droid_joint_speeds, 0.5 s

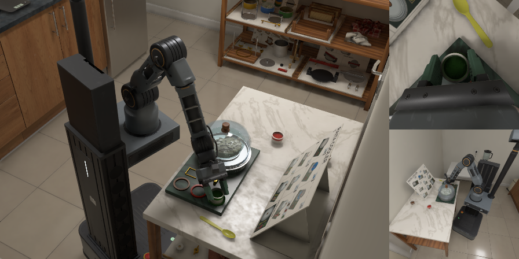R joints 89 28 127 -145 24 -20, 23 -484 51, -22 -69 -69, -95 30 1, 49. Torso joints 505. Base. Camera -742 -1157 1222, 52 55 -65, 74 -68 2

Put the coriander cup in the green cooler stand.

[0.00, 0.00, 0.00, 0.00, 0.00, 0.00, 0.36, 0.000, 0.000, 0.000, 0.000]
